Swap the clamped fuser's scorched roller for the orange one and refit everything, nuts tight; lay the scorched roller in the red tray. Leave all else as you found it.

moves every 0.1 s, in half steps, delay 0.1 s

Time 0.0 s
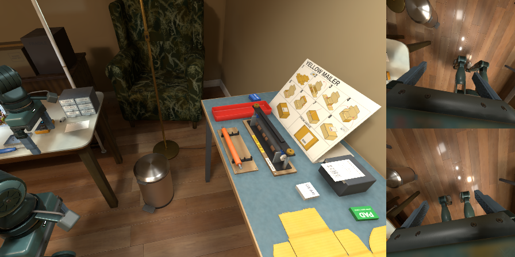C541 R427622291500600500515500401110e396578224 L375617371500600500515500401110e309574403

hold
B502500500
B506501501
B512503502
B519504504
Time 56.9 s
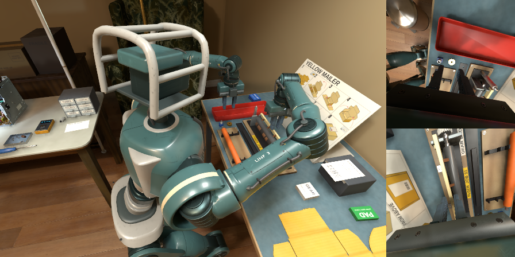C541 R584650417501600500402501483017e570591343 L539646454501600500598499518033e476600494

R502520499
hold
R500500500
R500500500500500500484
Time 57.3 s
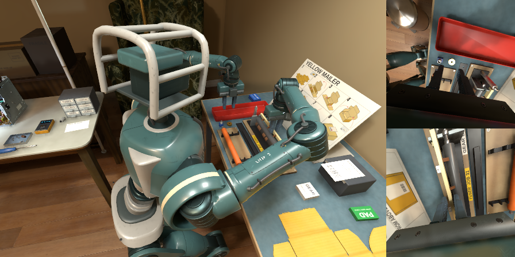C541 R585653417501600500402501483017e570593343 L539646454501600500598499518033e476600494

hold
hold
hold
hold
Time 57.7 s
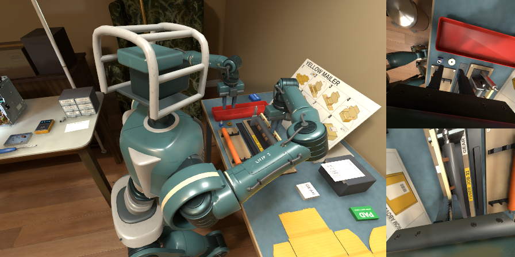C541 R585653417501600500402501483007e570593343 L539646454501600500598499518033e476600494

hold
R500476500
R499450498
R502426490
R502418474e491456478
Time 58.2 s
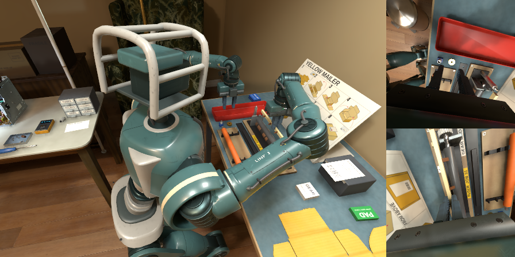C541 R584646417501600500402501483007e570591343 L539646454501600500598499518033e476600494

R509440439e505460441
R514474407e519476407 L503498496
R519494390 L518500482
R518498389 L534500466
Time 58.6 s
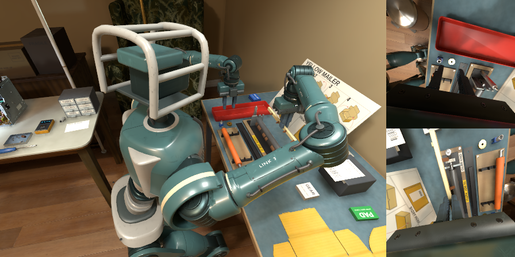C541 R587636401501600500402501483007e571583331 L540646453501600500598499518033e476600494

R517500390 L553498450
R517502390 L568498435
R518502389 L576498429e589480454
R518500389 L577498428e588482445
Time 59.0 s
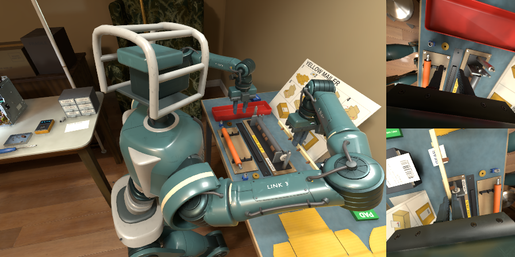C541 R591636377501600500402501483007e573584307 L552646441500600500598500518033e490597488

R516500392 L576498426e585486438
R516500401e477512417 L576498426
R513500421 L574498430
R509500443 L568500435
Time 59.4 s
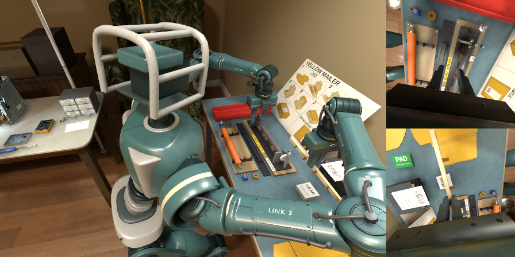C541 R594636354501600500401501483007e569587286 L569645425500600501598500518033e509594475

R506500472 L550508453
L531514473
R498498501 L514512488
hold
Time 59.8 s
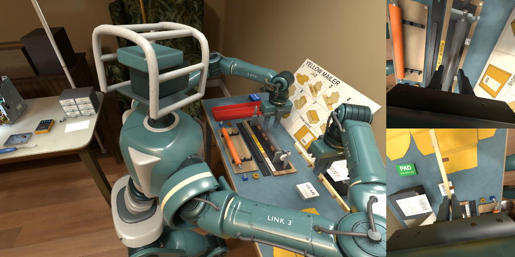C541 R595636349501600500402501483007e567589280 L579647416500600501598500518033e520595463

hold
hold
L499514503
L499528503501500502500
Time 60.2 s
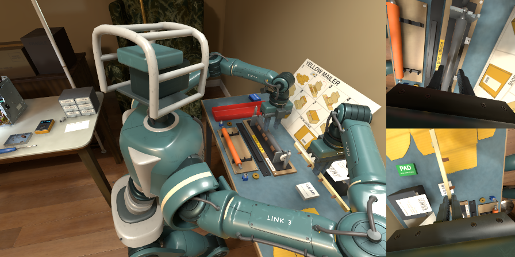C541 R595636349501600500402501483007e567588280 L579649416501600501598499518033e520596463

L499536503
L500536500
L500534500
L501528502
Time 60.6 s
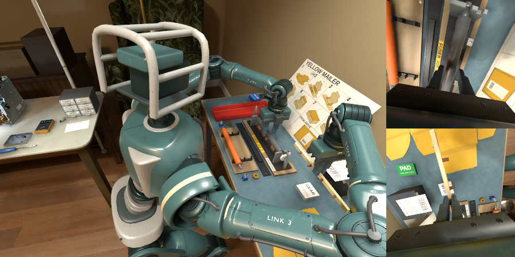C541 R595636349501600500402501483007e567588280 L579656416500600501598500518033e521598464

L500516500
hold
hold
L500500500500500500481
hold
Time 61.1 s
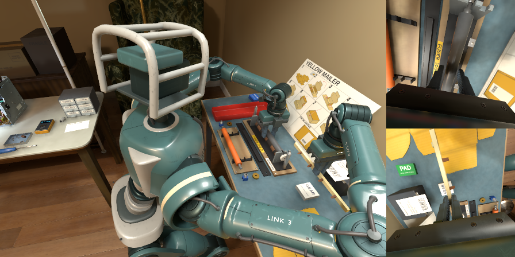C541 R595636349501600500402501483007e567588280 L579659416500600501598500518033e521600464

hold
hold
hold
hold
L498476501
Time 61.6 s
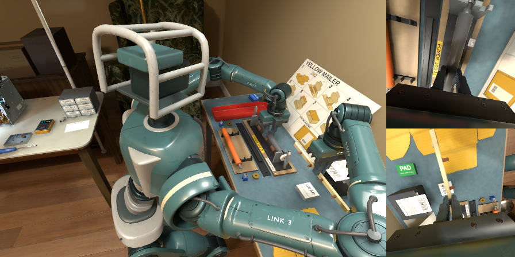C541 R595636349501600500402501483007e567588280 L579659416500600501598500518023e521600464

L495454498
L472446494
L440454489
L416476486
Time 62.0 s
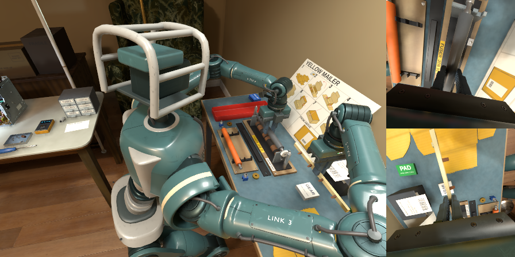C541 R595636349501600500402501483007e567588280 L577651415500600501598500518023e520597465

L403504483e463490537
L405532482e469500532
L415550484e476510528
L445566490e491524518
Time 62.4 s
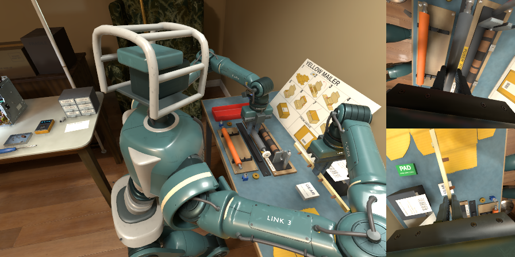C541 R595636349501600500402501483007e566589280 L557651412501600501598499518023e512594472

L476570497e504532507
L493558499e505524504
L500536500e504516500
R500500500 L500516500
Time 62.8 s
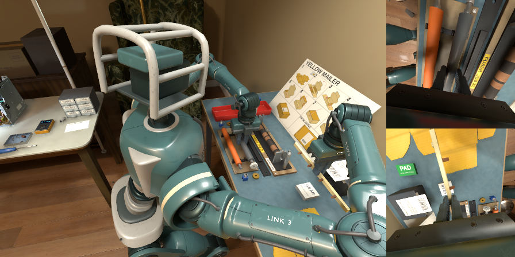C541 R595636349501600500402501483007e566589280 L549665411500600501598500518023e512600475

L500504500
hold
hold
L500504500500500500510
L500504500500500500508
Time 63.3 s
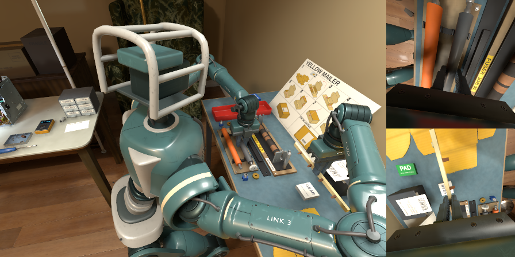C541 R595636349501600500402501483007e567589280 L549667411500600501598500518023e512601475

L500502500
hold
L500488500
L500466500
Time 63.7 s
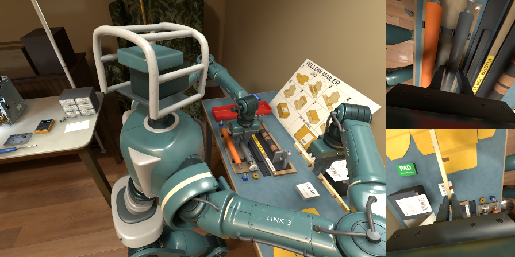C541 R595636349501600500402501483007e567589280 L549667411500600501598500518031e512601475

L510448502
L530436505
L555448510500502500505
L580476515501500502500
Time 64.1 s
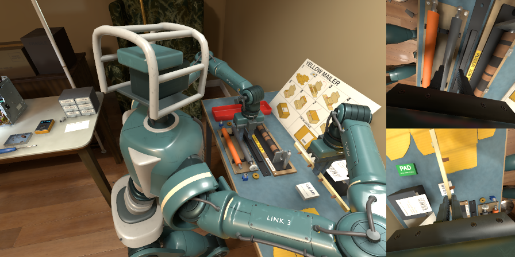C541 R595636349501600500402501483007e567589280 L554656412500600501598500518031e511597474

L591496518
L592502517
L578504515
L554510512
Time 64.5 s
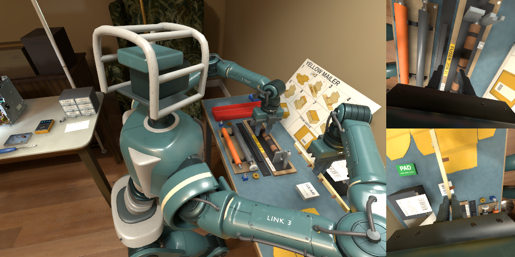C541 R595636349501600500402501483007e567589280 L573654415499600501598501518036e518598467

L531512507
L513506502
hold
hold
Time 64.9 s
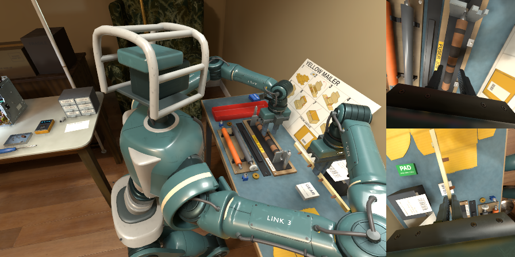C541 R595636349501600500402501483007e567589280 L579656416499600501598501518036e521600463

L500518500
L502536499499500498500e503508501
L502542499e500514504
L500536500e502518504
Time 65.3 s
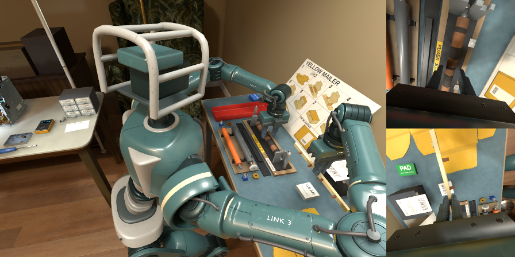C541 R595636349501600500402501483007e567589280 L579661416500600501598500518036e521601464

L500522500e501510502
L500508500
hold
hold
L500498500500500500479
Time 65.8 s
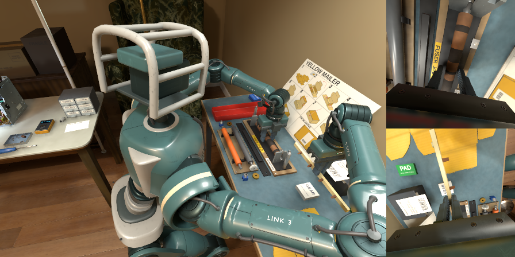C541 R595636349501600500402501483007e567589280 L579665416500600501598500518036e522603464

hold
hold
L500500500
hold
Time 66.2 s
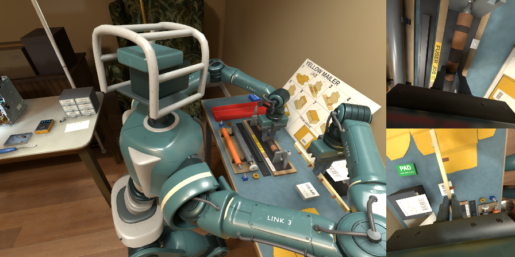C541 R595636349501600500402501483007e567589280 L579665416500600501598500518023e522603464

hold
L500478500
L500456500
L500438500
L500430500
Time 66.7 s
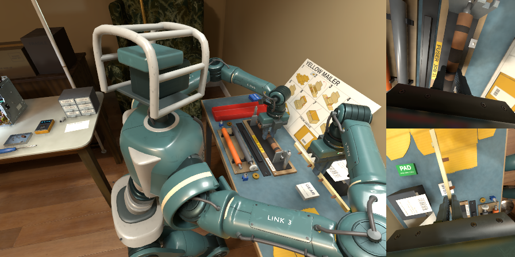C541 R595636349501600500402501483007e567589280 L579660416500600501598500518023e521601464

L500416500
L498408505500496500500
L489432535500472500500
L480466569500448500500
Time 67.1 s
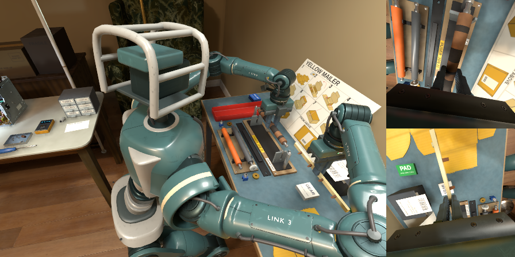C541 R595636349501600500402501483007e567588280 L579643417500600501598500519023e520593463

L474490588500436500500
L472496589500432500500
L472500589500432500500e447492546
L472498589500432500500
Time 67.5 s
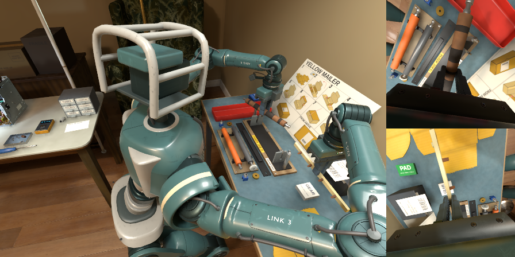C541 R595636349501600500402501483007e567589280 L574638434500600501580499560023e510591473

L472498589500432500500
L472498589500432500500
L474500588500432500500
L474502588500432500500
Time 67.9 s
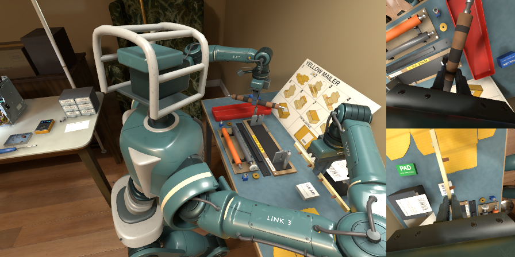C541 R595636349501600500402501483007e567589280 L567638456500600500533500594023e496591484

L473510586502434499500
L477526580502438499500
L486556550500460500500
L493580522500484500500
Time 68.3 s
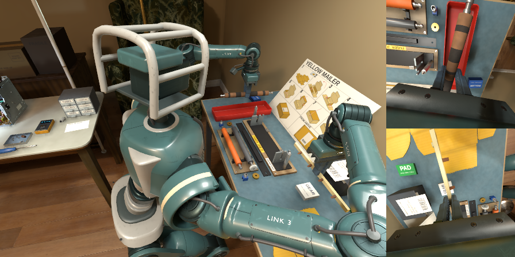C541 R595636349501600500402501483007e567589280 L562641472500600501490499599023e489594488

L498574505e499522507
L500552500
L499526498
hold
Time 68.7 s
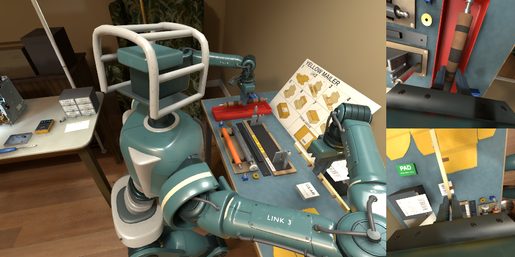C541 R595636349501600500402501483007e567589280 L562656475500600501483499598023e488599490

hold
hold
hold
L500516500
L497536499499500503500
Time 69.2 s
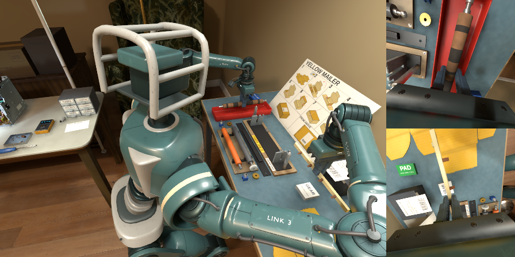C541 R595636349501600500402501483007e567589280 L561657475500600501483499599023e487599490

L496546500
L497544499
L497534499
L500524500
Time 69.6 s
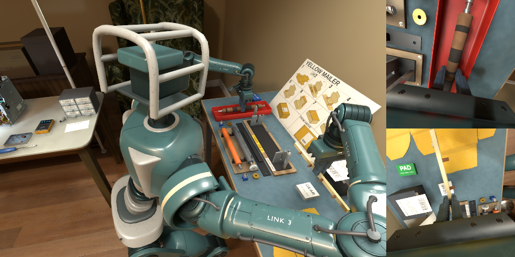C541 R595636349501600500402501483007e567589280 L561666475499600501483499599023e488603491

L500510500
hold
hold
L500502500500498500510
hold
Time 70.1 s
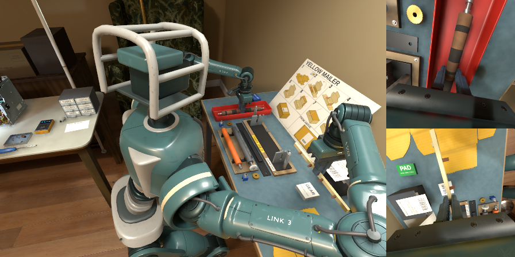C541 R595636349501600500402501483007e567589280 L561670475499600500483499599023e488604491

hold
hold
L500488500
L500466500
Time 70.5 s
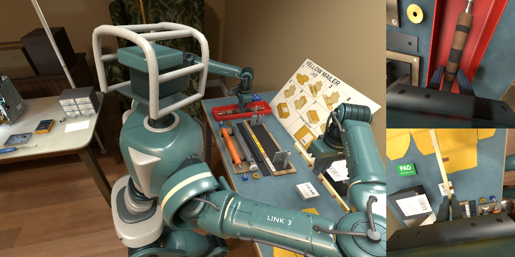C541 R595636349501600500402501483007e567589280 L561670475499600500482499598033e488604491

L499440498500502500500
L498418496
L492420477500516500500e495464494
L482442444500538500500e495470494
